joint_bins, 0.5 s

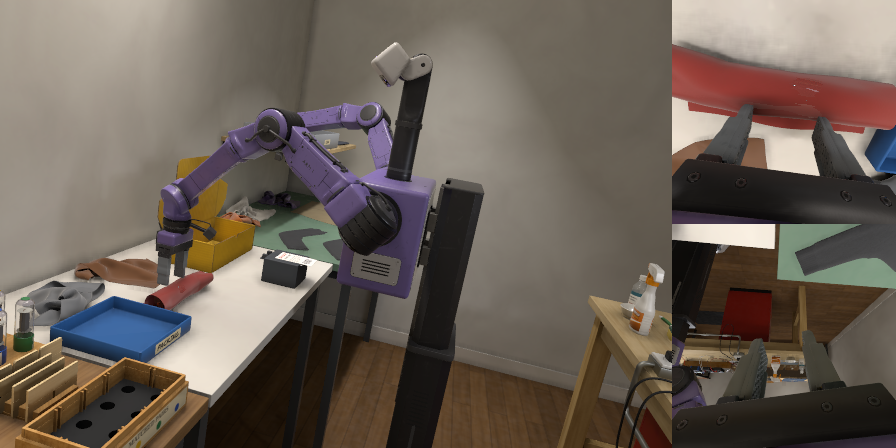R joints 154 34 -7 75 80 148 -91, 381 -513 298, -65 -4 -76, 22 -96 -14, 40. L joints 129 -13 8 82 17 -54 26, 562 120 59, 0 0 -100, 2 100 0, 66. Torso joints 709. Base. Camera -79 1309 554, 19 -96 -22, -96 -23 17

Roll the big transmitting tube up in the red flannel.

128 128 128 128 128 128 128 108 129 129 128 128 128 126 128 179 128 128 128 128
